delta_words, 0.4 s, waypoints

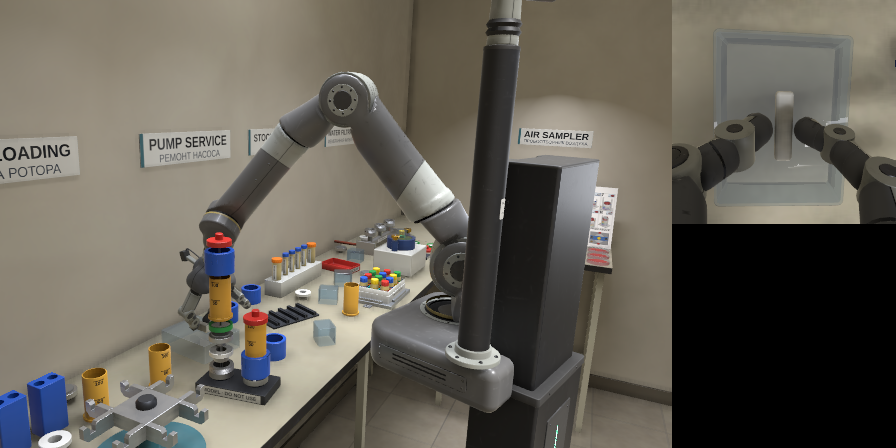R -315 519 1202, -25 94 23, 56 -5 82, 16, tips 0 -21 175, 30 125 157, 0 18 178, -30 125 157. Base. Camera 595, 1 22 98, 100 -3 0

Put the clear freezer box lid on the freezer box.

R tipaway 0 close 16t500513496i500496503m500481493r500496503 B500500500
